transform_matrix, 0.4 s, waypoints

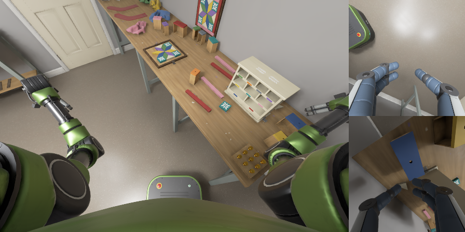R 457 -701 171, 26 17 -95, -17 98 13, 22, tips 0 -20 145, 12 19 147, -12 19 146. L 526 627 109, 1 0 -100, 51 86 0, 33, tips 0 26 145, 12 -25 147, -12 -25 146. Base. Head 0 60. Camera 101 -2 747, 50 0 -87, 0 -100 0
right matrix: -0.952 -0.168 0.257 0.457 -0.126 0.977 0.171 -0.701 -0.280 0.130 -0.951 0.171; gripper: 0.022; thumb: 0.000 -0.020 0.145; index: 0.012 0.019 0.147; middle: -0.012 0.019 0.146
left matrix: -0.858 0.514 0.006 0.526 0.514 0.858 -0.001 0.627 -0.005 0.002 -1.000 0.109; gripper: 0.033; thumb: 0.000 0.026 0.145; index: 0.012 -0.025 0.147; middle: -0.012 -0.025 0.146
base: 0.000 0.000 0.000
head: 0.000 1.046

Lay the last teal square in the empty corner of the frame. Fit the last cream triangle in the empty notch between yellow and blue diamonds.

right matrix: -0.951 -0.168 0.258 0.457 -0.126 0.977 0.170 -0.701 -0.281 0.129 -0.951 0.171; thumb: 0.000 -0.020 0.146
left matrix: -0.858 0.514 0.005 0.526 0.514 0.858 -0.001 0.627 -0.005 0.001 -1.000 0.109; thumb: 0.000 0.025 0.145; index: 0.012 -0.025 0.146
base: 0.000 -0.021 0.045
head: 0.003 1.046
